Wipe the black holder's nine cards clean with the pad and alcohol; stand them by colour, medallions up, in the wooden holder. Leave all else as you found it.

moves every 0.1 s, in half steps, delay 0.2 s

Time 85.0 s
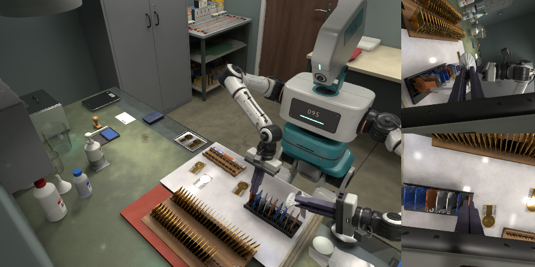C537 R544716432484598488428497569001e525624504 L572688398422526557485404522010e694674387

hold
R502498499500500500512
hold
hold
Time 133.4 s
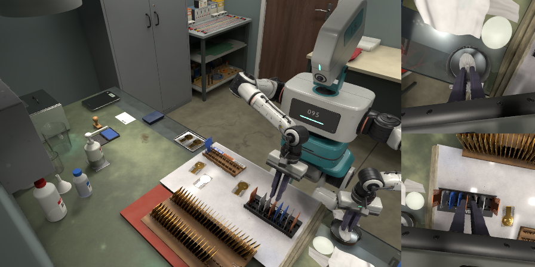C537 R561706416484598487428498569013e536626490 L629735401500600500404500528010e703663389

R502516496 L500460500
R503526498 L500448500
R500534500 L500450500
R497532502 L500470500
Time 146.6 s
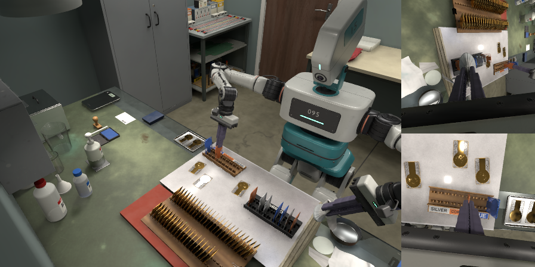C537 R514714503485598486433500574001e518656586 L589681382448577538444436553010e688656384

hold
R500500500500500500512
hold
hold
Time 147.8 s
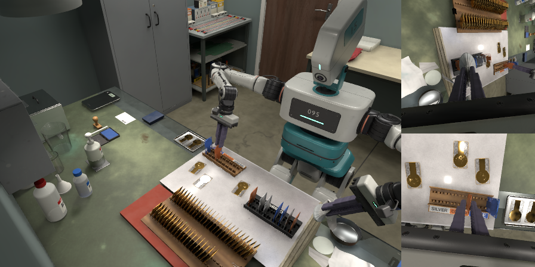C537 R515711502484598486433500574013e518655586 L589681382448577538444436553010e688656384

R536476435
R547494419501498502500
R551502411
R552502408500496500500
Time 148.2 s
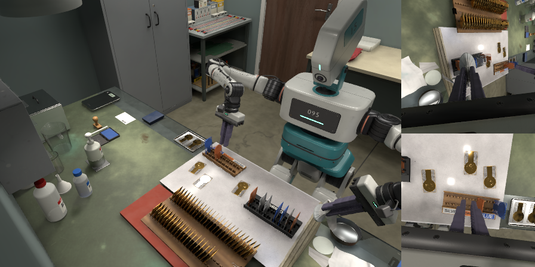C537 R521704491484598486433499574013e513646576 L589681382448577538444436553010e688656384

R550504409e493454387
R550504409e502460388
R550502409499498498500e509470391
R550502409e516480394
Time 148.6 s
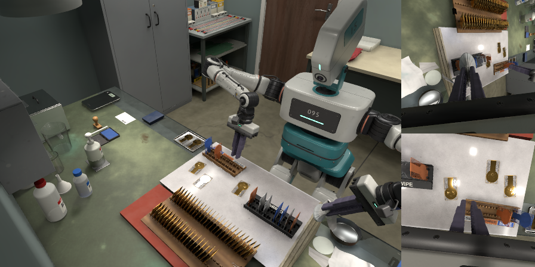C537 R532705471484598487432498573013e509634550 L589680382448577538444436553010e688656384

R550502409498496501500e524484395
R550502409e531490398
R550502409e535494405
R550502409499498498500e540500409
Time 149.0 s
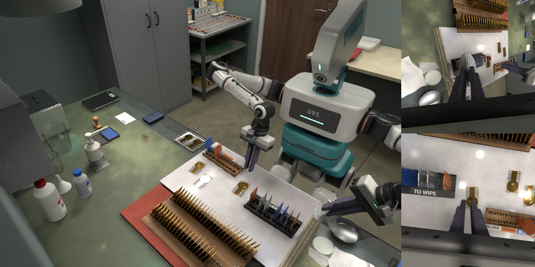C537 R543705451484598487430497571013e513629525 L589681382448577538444436553010e688656384

R550502409e545504412
R550502409498496501500e550506419
R548502410e557510419
R546502414498498501500e560512427
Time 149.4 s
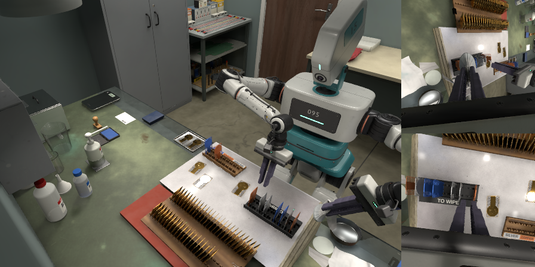C537 R554706431484598488429498571013e522628504 L589681382448577538444436553010e688656384

R537502430
R526502449
R513500472
hold
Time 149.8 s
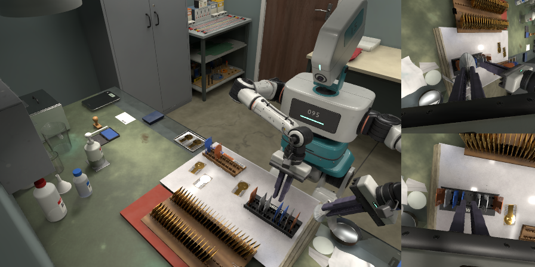C537 R564707414484598488428497570013e535631487 L589681382448577538444436553010e688656384

hold
hold
hold
hold
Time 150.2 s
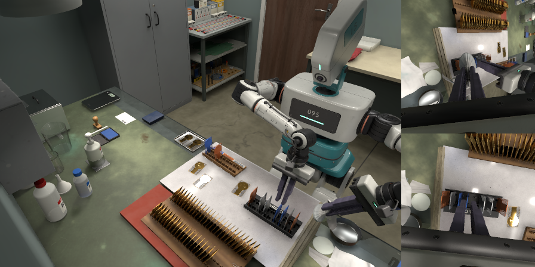C537 R565706412484598487428497570013e538632485 L589680382448577538444436553010e688656384

R502508499500498500500
R502520496
R502536499
R498544501
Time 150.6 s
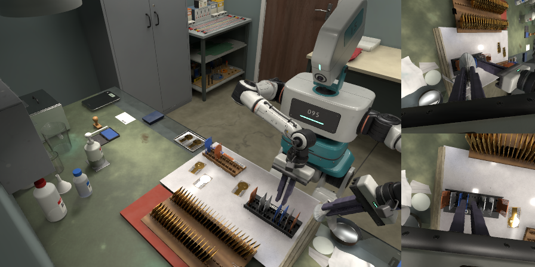C537 R565708412484598487428498569013e537632485 L589681382448577538444436553010e688656384

R495540503
R495528503
R498514504
hold
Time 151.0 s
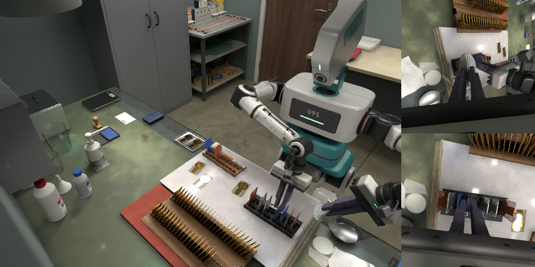C537 R565716412484598487428497569013e536637484 L589681382448577538444436553010e688656384

hold
R500500500500500500487
hold
hold
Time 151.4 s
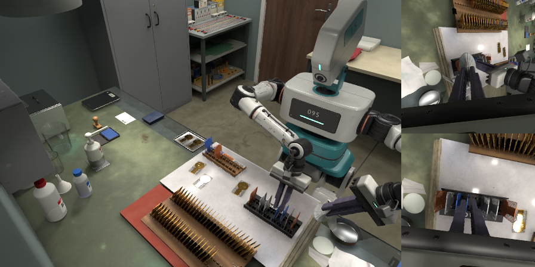C537 R565717412484598487428498569013e536637484 L589681382448577538444436553010e688656384

hold
hold
hold
R502488499
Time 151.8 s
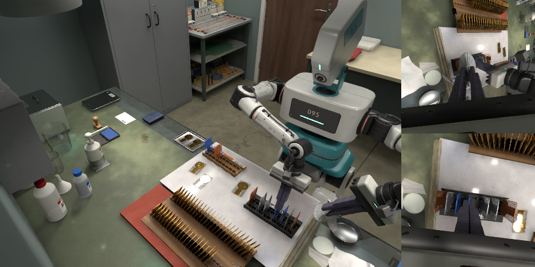C537 R565717413484598487428497569001e536637484 L589681382448577538444436553010e688656384

R501472497e507482503
R499448498e506470508
R500426500499500498500e503466512
R500412500e504464517
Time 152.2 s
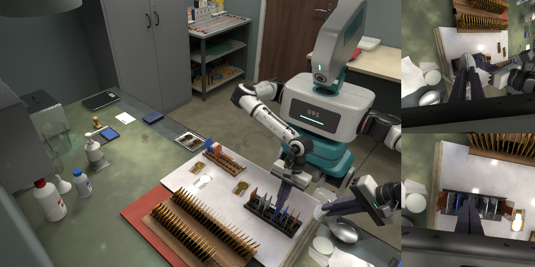C537 R565713412484598487428497569001e536636484 L589681382448577538444436553010e688656384

R495410503498500497500e502462521
R482420517494498494500
R464436533493496493500 L497500502501500502500
R449450546493494490500 L483504514506500508500
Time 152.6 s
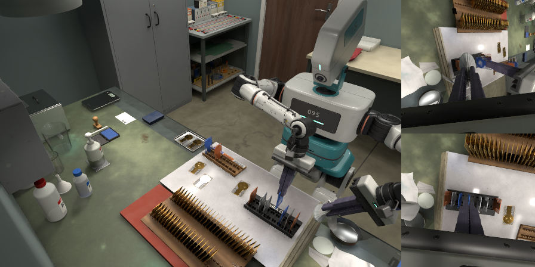C537 R564694413486598485428501569001e537628488 L589681382448576538444436552010e688656384

R442460553491492487500 L469510530514500517500
R439462557489492488500 L453518548523500531500e522528504
R439462560489492488500 L439522560529500541500
R441460559491492487500e453512591 L434522563533500543500
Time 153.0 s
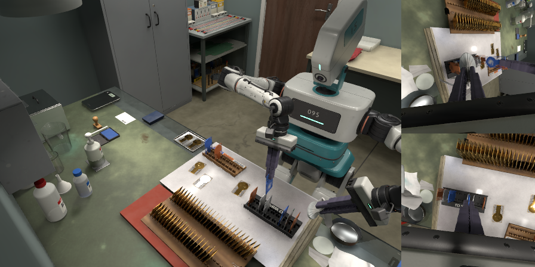C537 R552683423495597477425512565001e525625503 L584682386441568544451427548010e689659384

R441464556492492488500e464514586 L436520562532500541500
R451470545494494492500 L449516550525500534500
R466478532496496493500 L466510535517500525500
R484488515 L482504517509500513500
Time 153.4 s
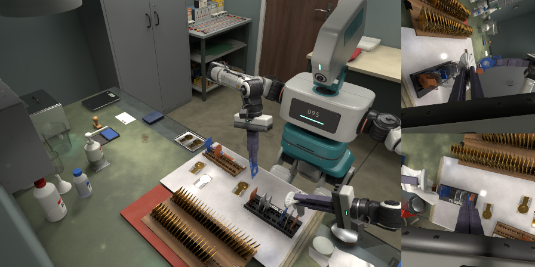C537 R539675436505595469422523559001e513628524 L570687400425536556476407528010e692669385

L494502506
R500500500
hold
hold
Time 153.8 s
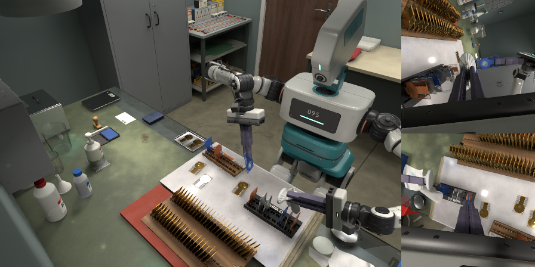C537 R536673439508594468422526557001e511630530 L566688403423526558485404523010e691675386

hold
hold
hold
hold
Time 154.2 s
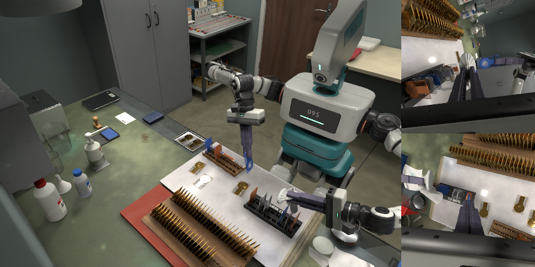C537 R536673439508595468422526557001e511630530 L566688403423526558484404523010e691675386

hold
L489498519
L477498542
L463496563
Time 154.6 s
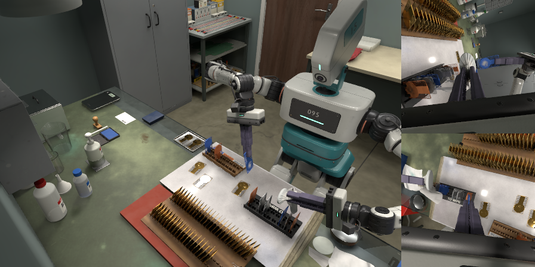C537 R536673439508595468422526557001e511630530 L566688403423526558484404523010e691675386

L454494579501498502500
L451494585e463494491
L452496583
L452500573
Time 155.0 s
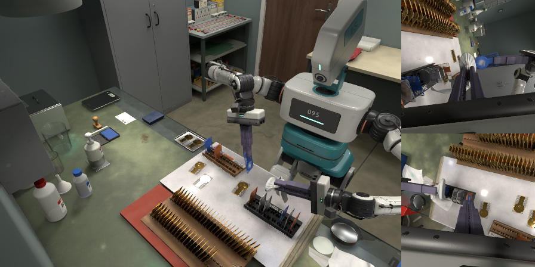C537 R536673439508595468422526557001e511630530 L557687418422526557485404522010e686675385

L458504559
L468504538
L477504520
L478506503
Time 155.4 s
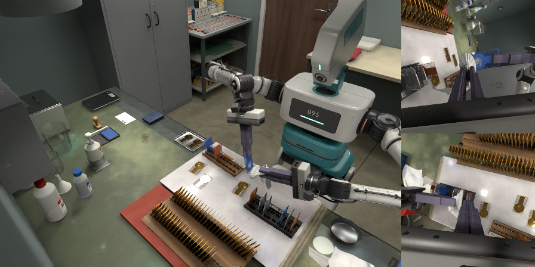C537 R536673439508595468422526557001e511630530 L548687433422526557485404522010e675674383

L480504499
L502504521
L521502539
L512502521e502490499
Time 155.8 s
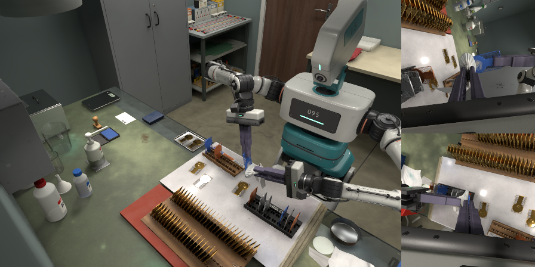C537 R535673439507595469422524558001e511630530 L544688435422525557485404522010e670675383

L486502486e487496499
L471502467e472508502
L472502468e475512502
L492502496e493500500
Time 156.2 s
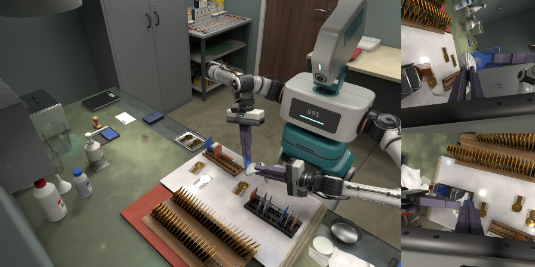C537 R535673439506595469422524558001e512630529 L544688436422525557485404522010e671673382

L515502523
L527502540
L524502539
L503502512
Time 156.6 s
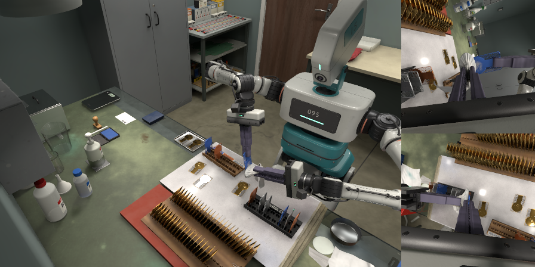C537 R536673440506595470422524558001e512630529 L544688436422525557485404522010e670674383

L483502482
L472502466
L472502468
L492502496
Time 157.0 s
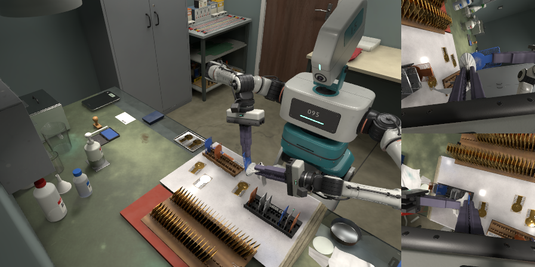C537 R535673439506595469422524558001e512630529 L544688435422525557485404522010e671674383

L514502524
L527500540
L525502538
L505504511e499490498
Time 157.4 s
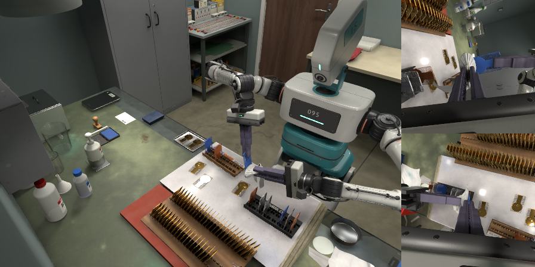C537 R536673440506595470422524558001e512630529 L544688436421525557485404522010e670675383

L486500483e487496499
L497498471e498502501
L522494468e526504502
L543492452
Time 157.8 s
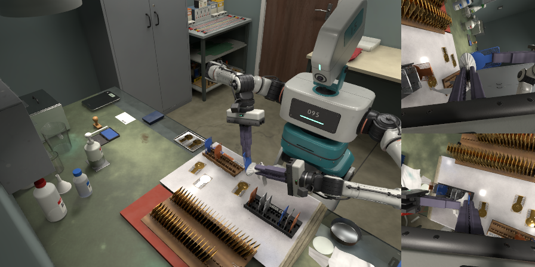C537 R536673439507595469422524558001e512630529 L545688436422525558485404522010e671673382

L551494435
R500500500499500498500 L548500425
L546502421
L546504421e539498508
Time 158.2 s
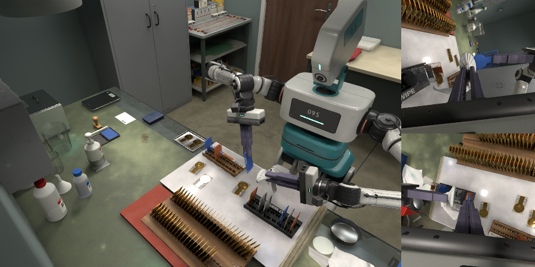C537 R536673439508595468422526557001e511630530 L554687424422526557485404522010e680675383

L546504424e530494506
L536502438e521498506
L525504457e512500504
L512502478e506498501
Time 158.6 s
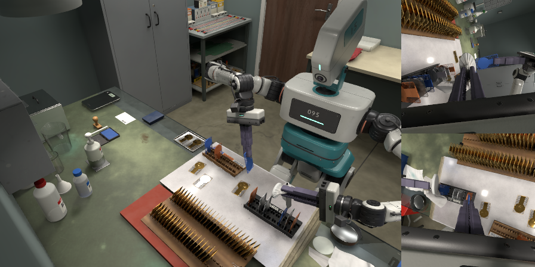C537 R536673439508594468422526557001e511630530 L564688407422526557485404522010e689675385

hold
L500500500
hold
hold
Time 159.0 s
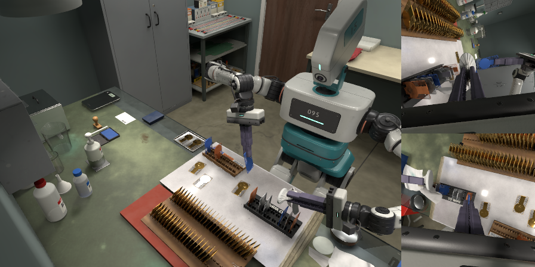C537 R536673439508594468422526557001e511630530 L566688403422526557485404522010e691675386

hold
hold
hold
hold
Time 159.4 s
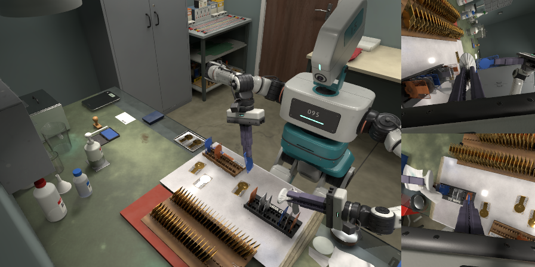C537 R536673439508594468422526557001e511630530 L567688403422526557485404522010e691675386

hold
hold
hold
R513508487502502503500 L513502501496498491500
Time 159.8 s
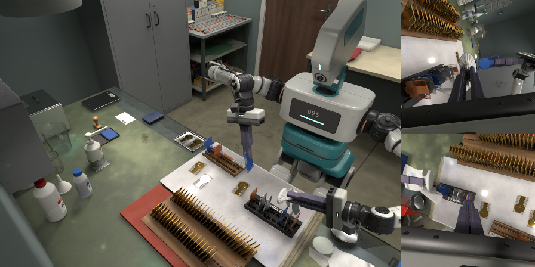C537 R536673439508594468422526557001e511630530 L567688403422526557485404522010e691675386

R527520472504504507500 L530504502492496481500
R544530459508506509500 L554508502486492468500
R555536449509506511500 L574512506481488457500
R561540443509506513500e545480412 L588514506478486452500
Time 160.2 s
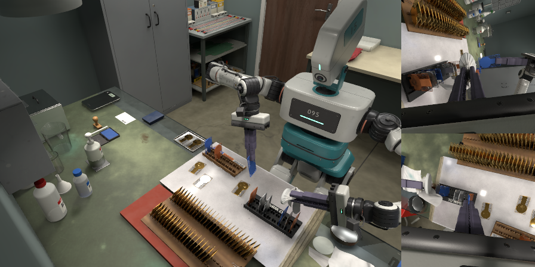C537 R540676435504595470423522560001e513629526 L571689403424536554475407526010e694672386

R561542443509508513500e554482411 L593514506478484449500
R561540443511508512500e561490411 L594514505477484448500
R559542444509508511500e567498413 L596512504476486446500
R553546450508506512500 L596518504478484445500
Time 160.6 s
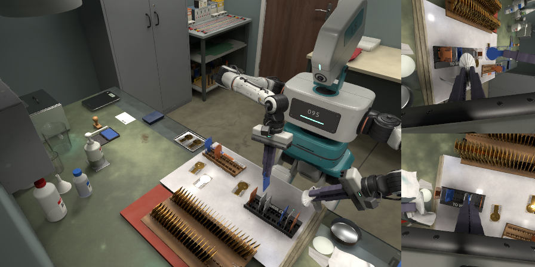C537 R554685423494597479425510565001e522625506 L590692405438569537440428535010e704662390

R543556460507506510500 L594526505478484449500
R525572476504504507500 L590542505481486453500
R511582491502500503500 L584558504482488454500
R502578499501500502500 L577566507483490456500
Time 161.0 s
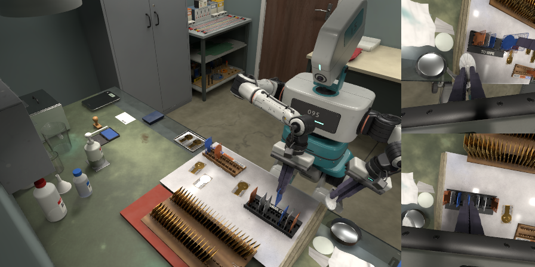C537 R564696413485598486428499569001e536627489 L611696405466593516414462535010e706657391

R500562500501500502500e499520491 L569564507485490462500
R500546500 L553550503488492472500
R501534502 L534532501493494483500
R498524501 L517516501496498491500
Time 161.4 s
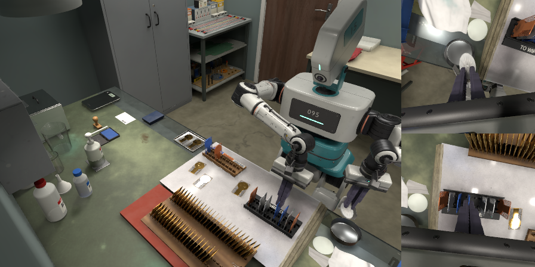C537 R565712412483598488428496569001e537634484 L627710407494600502405494530010e704657389

R498518501
hold
hold
hold
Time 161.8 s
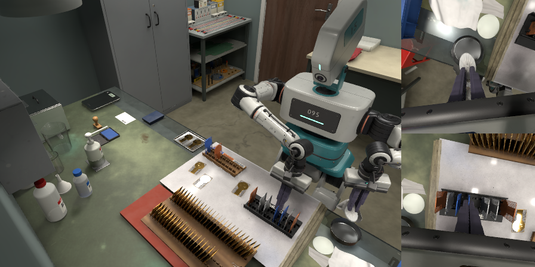C537 R565717412483598488428496569001e537637483 L631713407500600500404501529010e702658389

hold
hold
R500500500
hold
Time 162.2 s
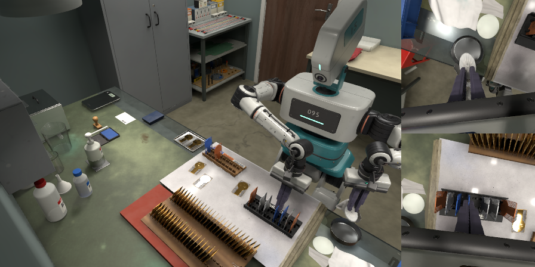C537 R565717412483598487428497569001e537637483 L631713407500600500404500529010e702658389

hold
hold
R500500500500500500512
hold
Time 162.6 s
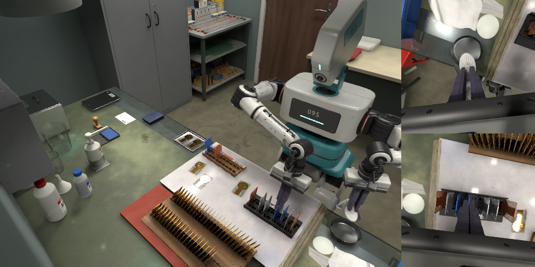C537 R565717412483598487428497569001e537637483 L631713407500600500404500529010e702658389

hold
hold
hold
hold
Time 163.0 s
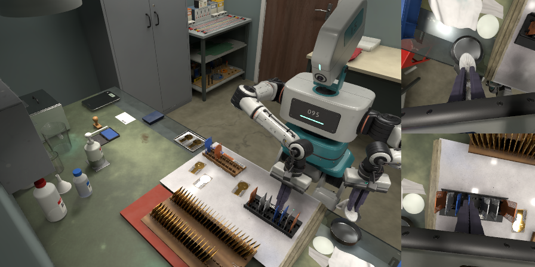C537 R565717412483598487428497569006e537637483 L631713407500600500404500529010e702658389

hold
R502484499 L498514497
R502466499 L495532489
R506452494 L495550482
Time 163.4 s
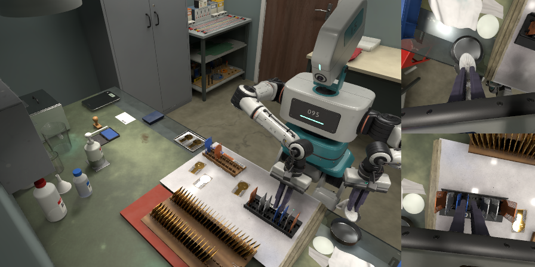C537 R565717412483598488428496569013e537637483 L630714406500600500404500529010e702658389

R511444491 L493566476
R517462486 L496562479
R521490481499500498500 L497548488e503508501
R516506485 L497536492e503502501
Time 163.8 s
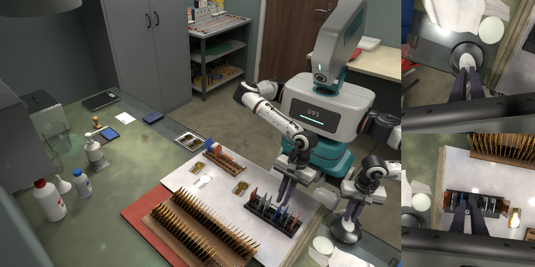C537 R566706411483598487428497569013e539633483 L629726402501600500404501529010e703661389

L498532497
L499526498
L499518498
L500510500
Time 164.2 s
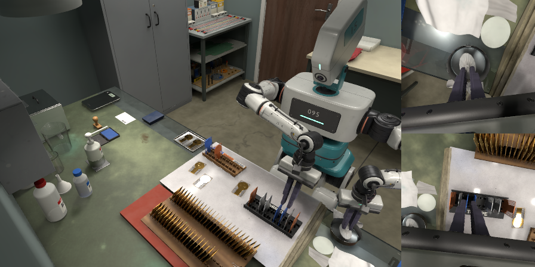C537 R569706408484598487428497569013e542633481 L629734401500600500404501529010e703663389

hold
hold
hold
hold
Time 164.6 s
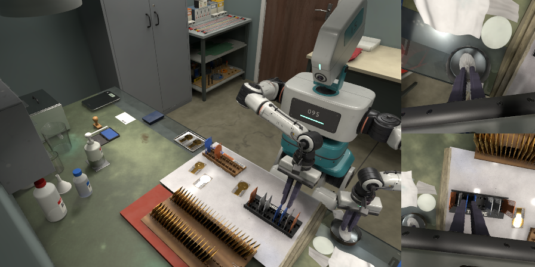C537 R569706408484598487428498569013e542633481 L629735401500600500404500529010e703663389

R502508499 L501482502
R503520498 L501460502
R502534499e502508496 L500448500
R500544500 L500452500
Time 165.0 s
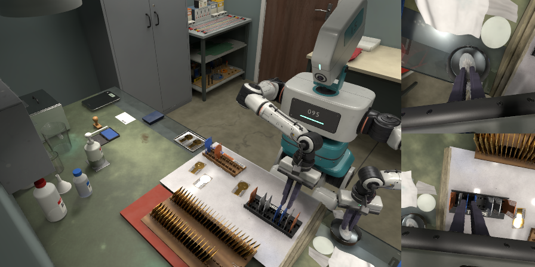C537 R569708408484598487428497569013e542634481 L629733401500600500404500529010e703663389

R498540501 L500470500
R498528504
R497514502
hold
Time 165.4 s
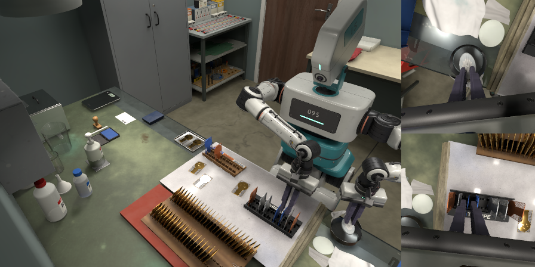C537 R569716408484598487428497569013e541637480 L629724401500600500404500529010e703661389

hold
R500500500500500500487
hold
hold
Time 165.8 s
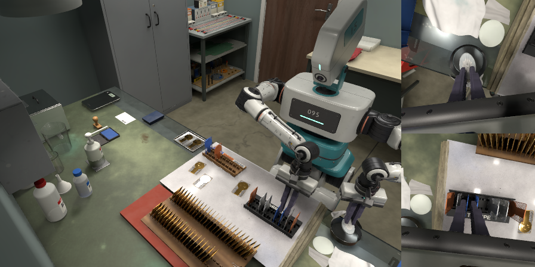C537 R569717408484598487428497569013e541638480 L629725401500600500404500529010e703661389

hold
hold
hold
hold
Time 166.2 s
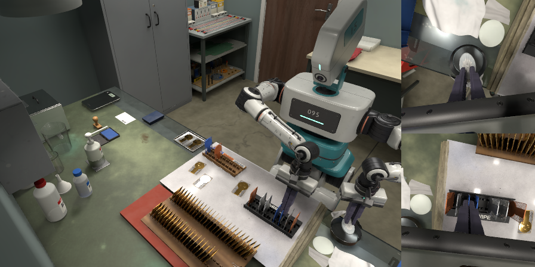C537 R569717408484598487428497569001e541638480 L629725401500600500404500529010e703661389

hold
R500486500 L493484500504502507500
R500470500 L484464501508504516500
R500444500 L475440502512508528500
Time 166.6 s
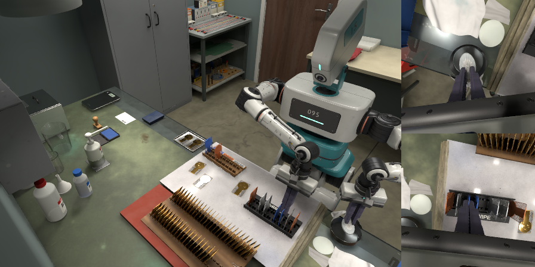C537 R569717408484598487428497569001e541638480 L629724401500600500404500529010e703661389

R500420500497500499500 L464420504517510537500
R498406501e503456519 L456408505519512543500
R492406506498498497500e498458523 L446412505521514546500
R474422522496496493500e468468543 L428430504522516548500
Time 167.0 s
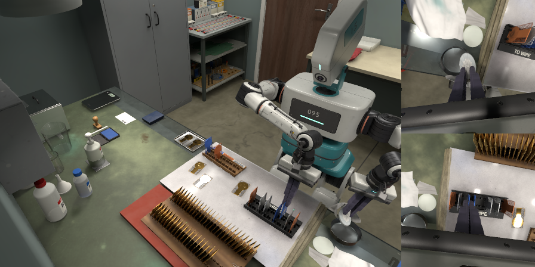C537 R569703408484598486428499569001e541633482 L622710401477597511409475534010e710659393

R454442543493496490500e440476566 L410450505522514548500
R439456557491494489500 L395466505520514549500
R436460562489492488500 L390476504522516551500
R433462561492492488500 L387480503522516551500e462516475
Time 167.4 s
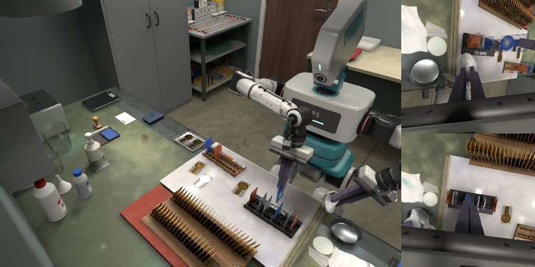C537 R562687415490598481426506567001e535625491 L605695403447579530429439536010e713659395

R431464563492494488500 L389482502522514551500
R432464564492492488500 L395482500522512548500
R434466563492492488500e458518593 L405484501520512544500
R447472550493494490500e472514574 L427488503515508533500
